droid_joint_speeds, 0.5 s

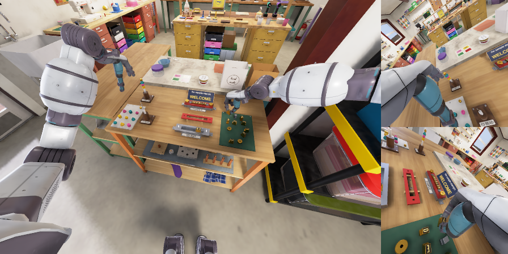R joints 115 48 -124 95 -99 26 -162, 766 -210 912, -1 0 -100, 80 59 -1, 3, tips 21 40 153, 24 74 154, 9 54 88. L joints 57 38 -10 103 38 -96 16, 763 380 1098, 0 0 -100, -100 0 0, 119, tips 21 13 152, 30 -130 154, 6 -130 154. Torso joints 513. Base. Camera 168 3 1478, 62 4 -79, 6 -100 0

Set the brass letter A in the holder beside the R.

[-0.22, -0.11, 0.39, 0.45, -1.02, 0.86, 1.62, 1.00, 0.000, 0.000, 0.000, 0.000, 0.000, 0.000, 0.000, 0.000, -0.011, 0.01, 0.00, 0.00, 0.00, 0.00, -0.01, 0.00, 0.00, 0.000, 0.000, 0.000, 0.000, 0.000, 0.000, 0.000, 0.000, 0.000, -0.003, 0.000, 0.000, 0.000]
